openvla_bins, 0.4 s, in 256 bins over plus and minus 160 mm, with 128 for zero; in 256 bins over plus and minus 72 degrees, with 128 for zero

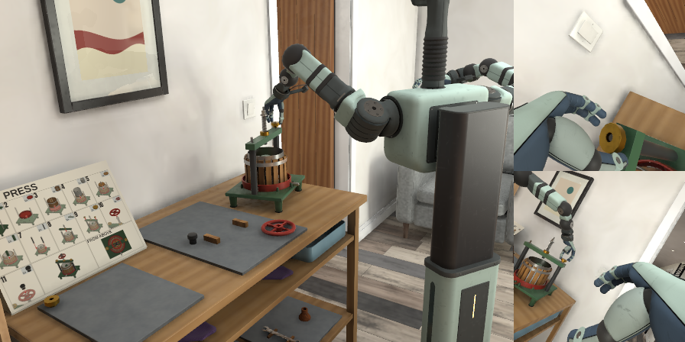R 649 -300 1814, -60 80 4, -78 -60 16, 60, tips 12 3 105, 20 75 105, 6 76 105, -8 34 55. L 73 -199 1831, 4 95 30, 62 21 -75, 48, tips 12 -9 104, 20 -70 105, 5 -70 105, -8 -34 55. Base. Camera 643, -5 -95 -30

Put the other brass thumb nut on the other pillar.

128 128 128 128 128 128 192 128 128 128 128 128 128 128 128 128 128 128 128 125 70 111 128 128 129 153 128 128 128 128 128 128 128 128 128 128 128 128 128 128 128
